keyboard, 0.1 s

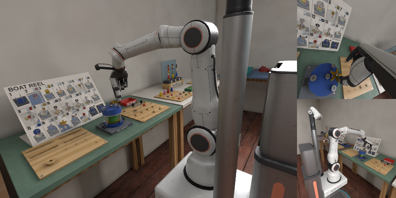R -213 274 947, 0 100 0, -32 -1 95, 46, tips 20 21 177, 21 116 178, 9 62 105, -14 57 94, -30 55 84. Base. Camera 426, -2 30 95, 100 8 0

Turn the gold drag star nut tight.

> a2 s6 z5 thumb 0 -2 0
